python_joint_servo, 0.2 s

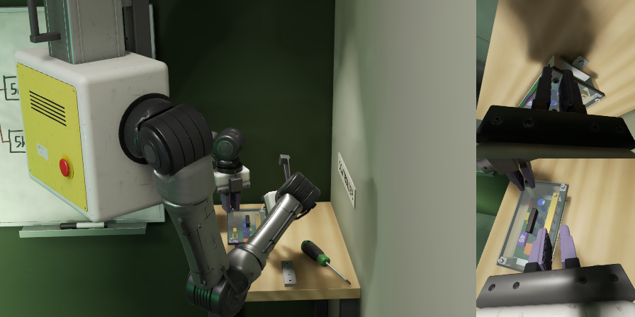R joints 13 -7 -16 99 42 -80 128, 491 43 112, 23 79 -57, 96 -28 0, 15. L joints 43 40 -62 101 55 -91 -51, 481 213 67, 0 0 -100, 97 -23 0, 15. Torso joints 456. Base. Camera -624 -1296 884, 56 75 -34, 80 -61 -2
right.servo_j([0.225, -0.119, -0.281, 1.731, 0.732, -1.388, 2.229])
right.gripper.move(0.015)
left.servo_j([0.750, 0.697, -1.077, 1.767, 0.964, -1.589, -0.897])
left.gripper.move(0.015)
torso.move(0.456)
base.move(0.000, 0.000, 0.000)

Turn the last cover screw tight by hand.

left.servo_j([0.691, 0.668, -0.989, 1.766, 0.918, -1.640, -0.445])
